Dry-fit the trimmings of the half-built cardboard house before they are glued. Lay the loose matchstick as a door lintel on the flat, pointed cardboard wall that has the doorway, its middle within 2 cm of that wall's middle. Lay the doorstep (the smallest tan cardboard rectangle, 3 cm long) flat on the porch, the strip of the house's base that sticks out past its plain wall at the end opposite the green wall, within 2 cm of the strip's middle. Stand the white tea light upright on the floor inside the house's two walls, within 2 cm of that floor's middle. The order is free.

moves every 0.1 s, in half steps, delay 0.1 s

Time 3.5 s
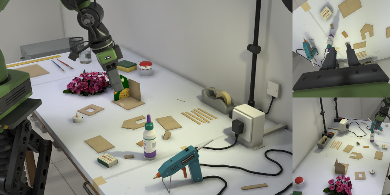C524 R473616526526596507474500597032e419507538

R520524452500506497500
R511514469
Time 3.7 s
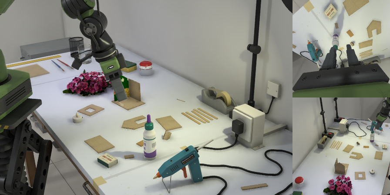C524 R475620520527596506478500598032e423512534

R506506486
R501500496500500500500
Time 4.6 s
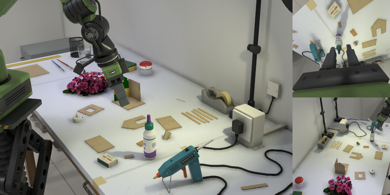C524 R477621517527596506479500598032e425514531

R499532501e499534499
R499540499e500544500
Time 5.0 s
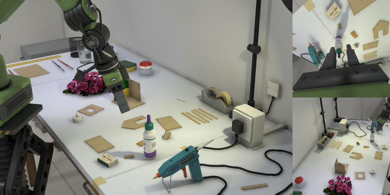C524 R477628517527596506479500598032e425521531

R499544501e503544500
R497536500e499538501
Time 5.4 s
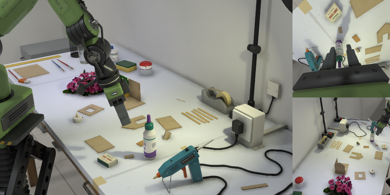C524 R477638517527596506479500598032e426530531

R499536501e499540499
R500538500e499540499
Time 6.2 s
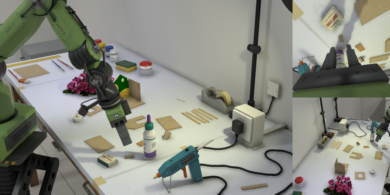C524 R477655517527596506479500598032e426547531

R499516499e493524501
hold
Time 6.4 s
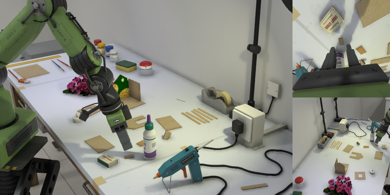C524 R477659517527596506479500598032e425551531

hold
hold
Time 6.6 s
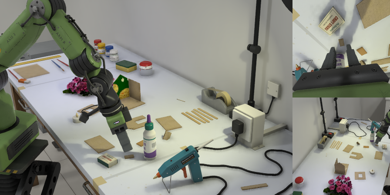C524 R477660517527596506479500598032e424553531

hold
R499500501
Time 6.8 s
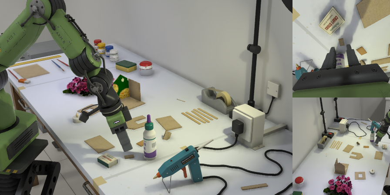C524 R477659517527596506479500598032e425553531

R499504501500500500496
R503514503
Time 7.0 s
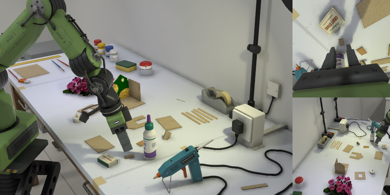C524 R477659517527596506479500598032e425553531

R506522506500500500493
R508528506
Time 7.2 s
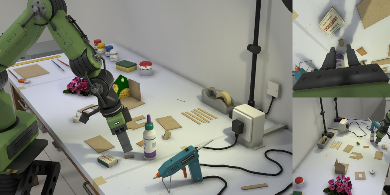C524 R477661517527596506479500598031e426554531

R506530503
R503524503
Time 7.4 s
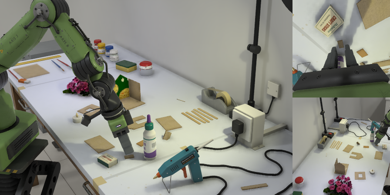C524 R478664518527596506479500598025e427556531

R501518501
R499514501
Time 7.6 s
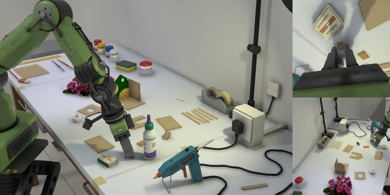C524 R478667518527596506479500598025e429558531

R497510500
hold
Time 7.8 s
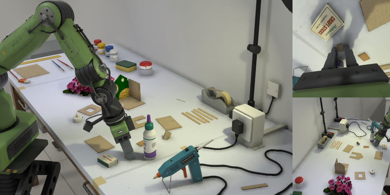C524 R478668518527596506479500598025e430559531

hold
R497504500500500500497
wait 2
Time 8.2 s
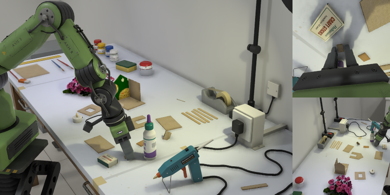C524 R478668518527596506479500598025e430559531

hold
R499504499500500503497
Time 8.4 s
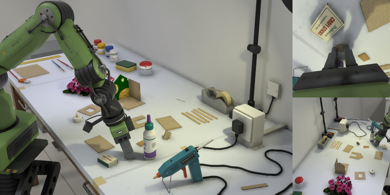C524 R478668518528596506479500598022e430559531

hold
R500504500500500500497
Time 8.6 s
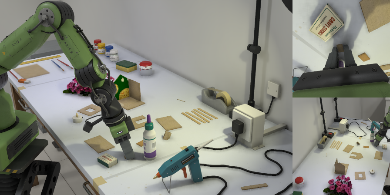C524 R478668518527596506479500598019e430559531

hold
R499504501500498500497
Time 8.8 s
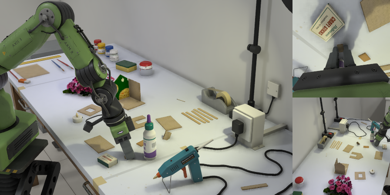C524 R478668518527596506479500598017e430559531

hold
R499504501500500500497
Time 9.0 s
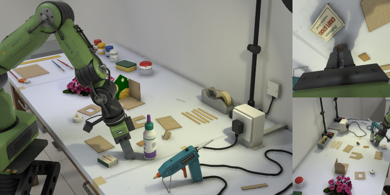C524 R478668518527596506478500598016e430559531

hold
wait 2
R499488501
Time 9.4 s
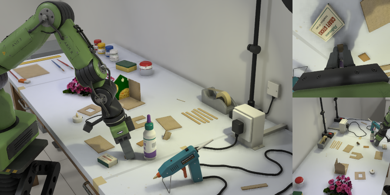C524 R478668518527596506478500598015e430559531

R499474507
R500462528500496500500
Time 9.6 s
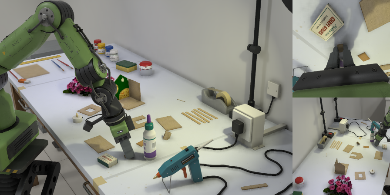C524 R479667518527596506478500598015e430559531

R497464554500490500500
R500476585500486500500
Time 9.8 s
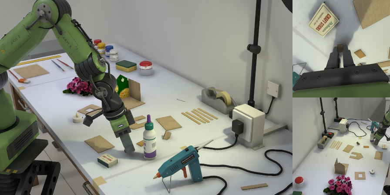C524 R479663522527596507476500597015e428556532

R501488609500484500500
R500496624500482500500
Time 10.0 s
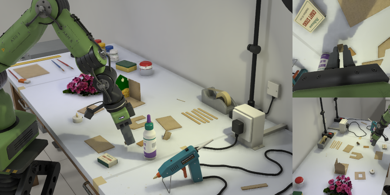C524 R479662532526596508471500596015e426554537

R500496624500480500500
R500496624500480500500
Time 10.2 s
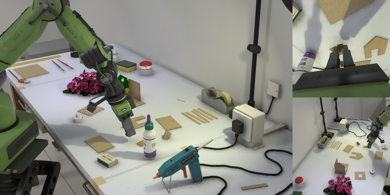C524 R479661545526596510464500593015e426553543

R500496624500480500500
R500498627500480500500
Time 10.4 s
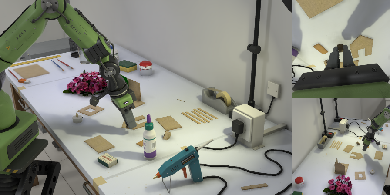C524 R479661558525596511458500591015e425553550

R500496624500480500500
R500496624501480499500
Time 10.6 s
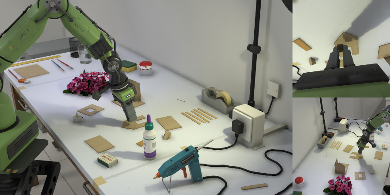C524 R479661568524596513453500588015e425554556

R500496622501480499500
R500496619501482499500
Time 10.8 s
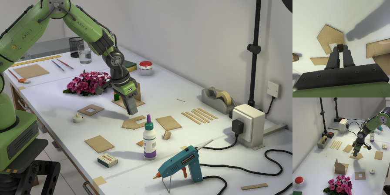C524 R479661584523596515445500583015e424555562

R501496612500486500500
R500496593500492500500
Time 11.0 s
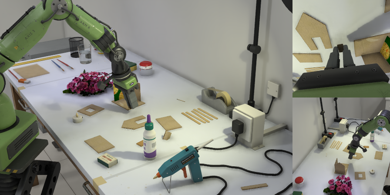C524 R479661597522596517440500580015e424557568

R499498572500496500500
R499496547501498499500
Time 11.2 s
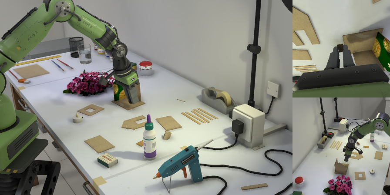C524 R479661607521596517438500578015e424560573

R500498528
R500496511
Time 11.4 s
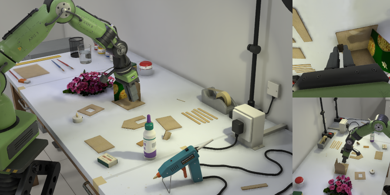C524 R479661611521596517437500578015e423562576

hold
hold
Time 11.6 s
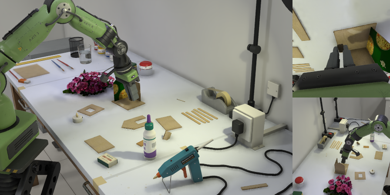C524 R479661612522596517437500578015e423562577

R499498499
hold
hold
R499496499
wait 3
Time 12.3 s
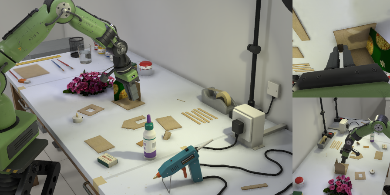C524 R479660612522596517437500578015e423562576

R501506499
R504516501500498500500
R506522503
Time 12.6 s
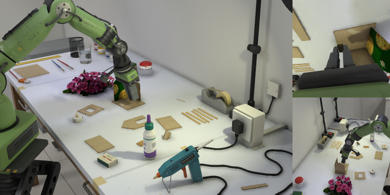C524 R479661612522596517437500578015e423562577

R504520504
R503516503
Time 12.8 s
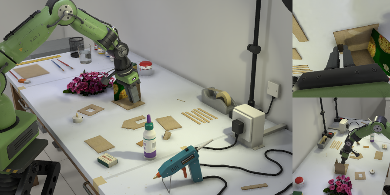C524 R480664612521596517437500577015e425564577

R501512501
R500508500
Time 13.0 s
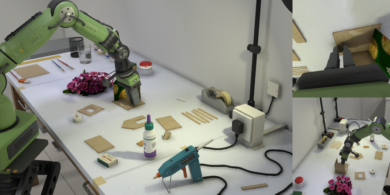C524 R480666613521596517437500577015e425566578

R499506499
hold
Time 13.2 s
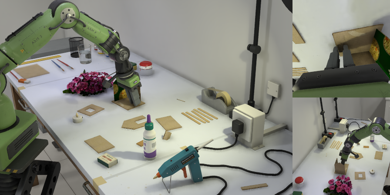C524 R480667613521596517437500577015e426567578

R499500499
hold
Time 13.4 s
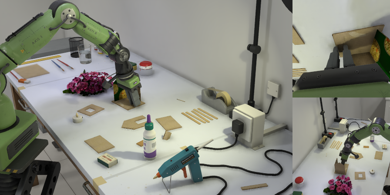C524 R480668613521596517437500577015e426567578

hold
R499496499500500500509
hold
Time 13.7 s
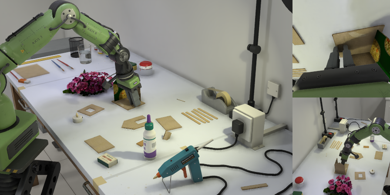C524 R480668613521596517437500577015e426567578

hold
hold
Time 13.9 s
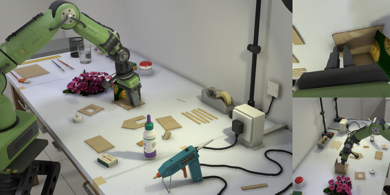C524 R480668613521596517437500577022e426567578

hold
hold
R500484497
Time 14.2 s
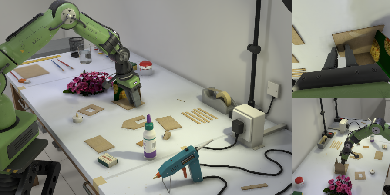C524 R480668613521596517437500577024e426567578

R504470493
R516460476
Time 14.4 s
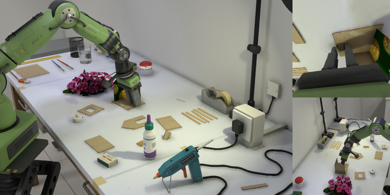C524 R481666613521596517437500577024e426567578

R533458462501500499500
R551464463506498494500
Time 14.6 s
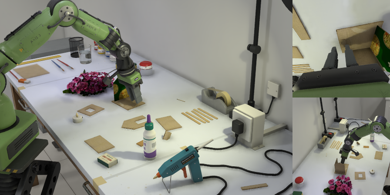C524 R483662610521596517437500577024e425565576

R564476479511496489511
R582488503521492479500
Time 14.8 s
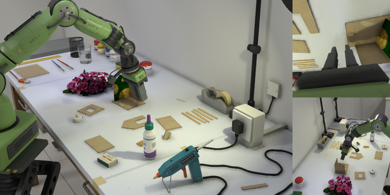C524 R489658607524595520436500577024e427564573

R598496524528488469522
R605498534531488466500
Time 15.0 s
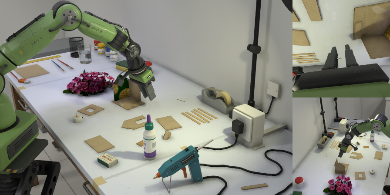C524 R498658608531591529433499575024e430566570

R598498535530488467534
R583498530525490472500
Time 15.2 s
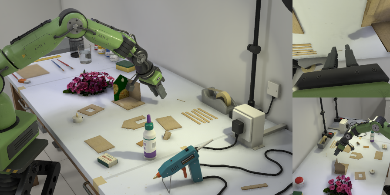C524 R509658612539583540430499571024e435572567

R565498523523492477500
R541498516516494484500
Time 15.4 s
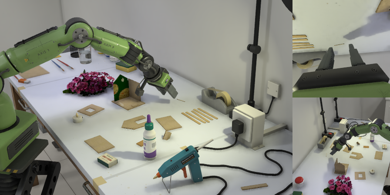C524 R517658615545576548428500569051e439580565

R525496508510496490500
hold
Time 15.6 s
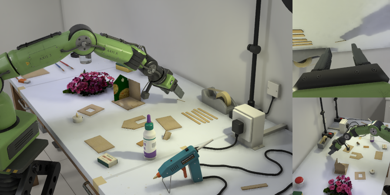C524 R521658616547571552426500567058e441585563

R501498501503500497500
hold
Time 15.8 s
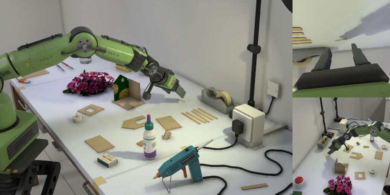C524 R522658616548570553426500567058e442587563

hold
hold
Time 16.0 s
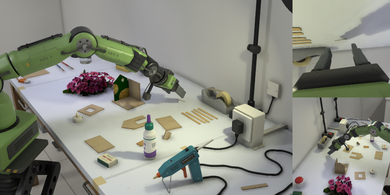C524 R522658617548569553426500567058e442587563

hold
R497496500
R497494500
hold
R497496500
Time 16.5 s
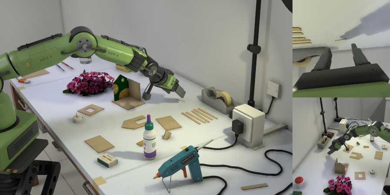C524 R522658617548569553426500567058e442587563

hold
hold
R506504508500500500497
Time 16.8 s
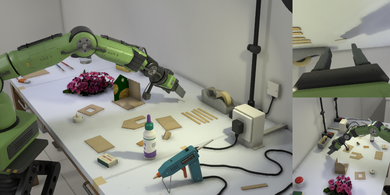C524 R522658617548569553426500567058e442587563

R514514517500500500494
R520524525
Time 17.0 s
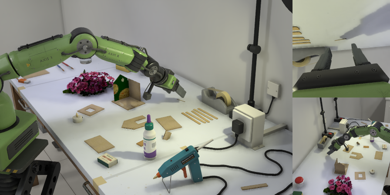C524 R523659618548569553426500567058e442588563

R524526527500500500497
R517522520
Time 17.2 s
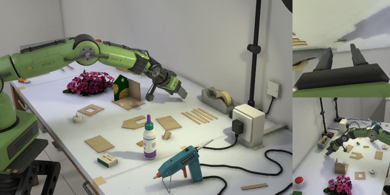C524 R525662621548570553426500567051e443594565

R508518508
R503512503
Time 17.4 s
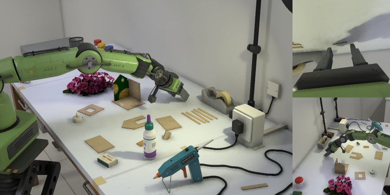C524 R527665623548570553426499567051e444602566

R500512500
R500504500
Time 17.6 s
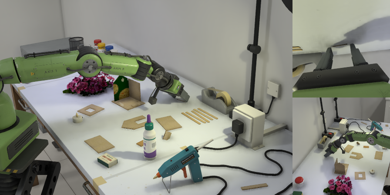C524 R528666623548570553426500567051e444605566

hold
hold
